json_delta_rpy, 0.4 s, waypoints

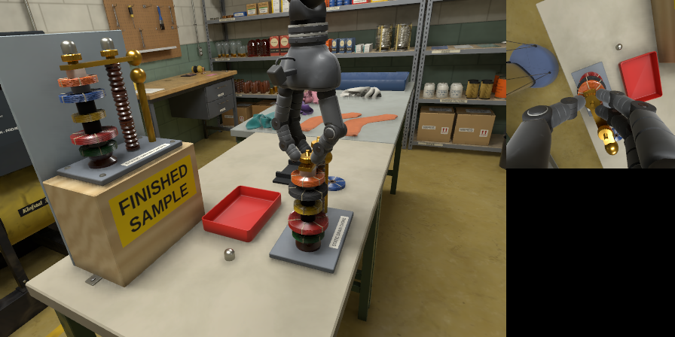R 520 -490 1101, 0 -1 -100, 70 -71 0, 16, tips 0 -20 177, 15 18 178, -15 19 178. Base. Camera 560 31 1306, 11 -91 -41, -99 -8 -8

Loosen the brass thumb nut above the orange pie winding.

{"arm": {"position": {"x": 1.0, "y": -0.3, "z": -1.6}, "rotation": {"roll": 0.1, "pitch": 0.1, "yaw": -2.6}, "grip": 0.12, "thumb": {"thumb_x": 0.0, "thumb_y": -1.0, "thumb_z": 0.0}, "index": {"index_x": 0.0, "index_y": 2.0, "index_z": -0.1}, "middle": {"middle_x": 0.0, "middle_y": 2.0, "middle_z": 0.0}}, "base": {"forward": 0.1, "left": 0.0, "turn_left": 0.0}}
